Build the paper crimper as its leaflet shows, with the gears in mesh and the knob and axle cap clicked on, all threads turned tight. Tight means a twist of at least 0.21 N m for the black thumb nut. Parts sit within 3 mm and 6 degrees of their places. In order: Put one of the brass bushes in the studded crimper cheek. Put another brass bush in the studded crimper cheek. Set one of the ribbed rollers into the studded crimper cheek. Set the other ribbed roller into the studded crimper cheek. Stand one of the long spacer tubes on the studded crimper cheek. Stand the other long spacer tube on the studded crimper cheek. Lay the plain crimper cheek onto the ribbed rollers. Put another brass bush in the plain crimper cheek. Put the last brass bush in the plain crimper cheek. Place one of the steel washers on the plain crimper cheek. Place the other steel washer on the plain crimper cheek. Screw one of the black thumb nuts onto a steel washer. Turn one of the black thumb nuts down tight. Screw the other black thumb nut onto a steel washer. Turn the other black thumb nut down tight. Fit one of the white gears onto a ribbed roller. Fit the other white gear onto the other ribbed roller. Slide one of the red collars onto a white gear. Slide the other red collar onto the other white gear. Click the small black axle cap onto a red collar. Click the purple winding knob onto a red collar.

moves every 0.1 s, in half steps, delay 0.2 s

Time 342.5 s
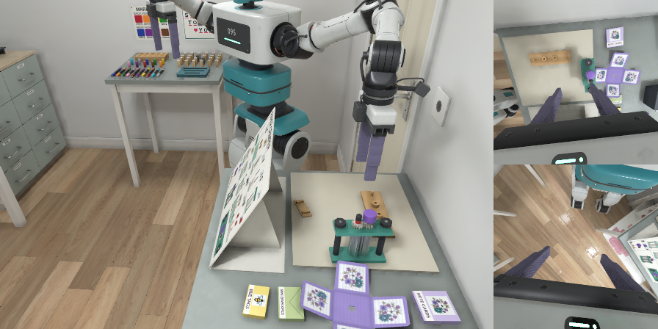C533 R425596583501600500560499420128e400543653 L565623434499600499497499400070e586550506

hold
hold
hold
hold
hold
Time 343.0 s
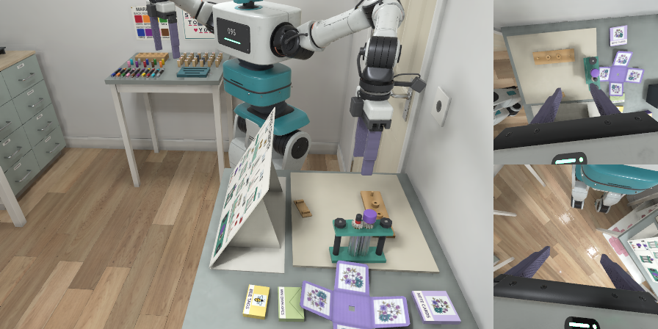C533 R425596583501600500560499420128e400543653 L565623436499600500497500400070e587549507

hold
hold
hold
hold
hold
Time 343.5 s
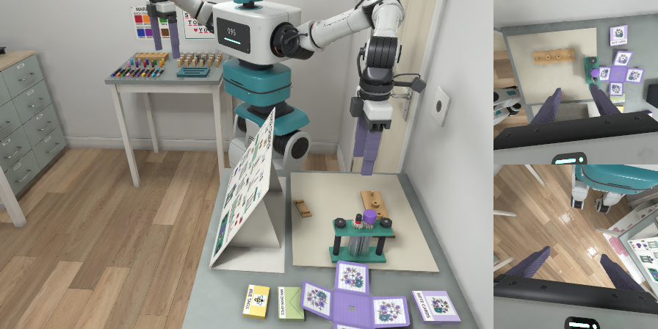C533 R425596583501600500560499420128e400543653 L565623436499600500497500400070e587549507

hold
hold
hold
hold
hold
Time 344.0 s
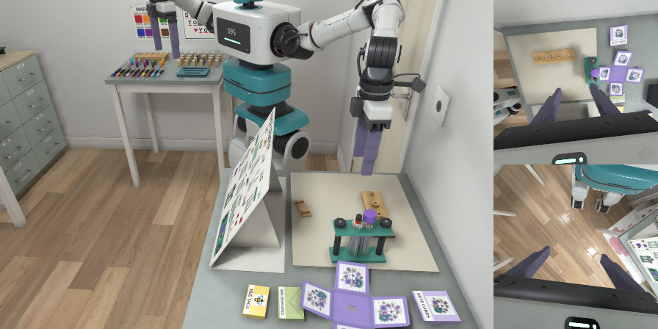C533 R425596583501600500560499420128e400543653 L565623436499600500497500400070e587549507

done
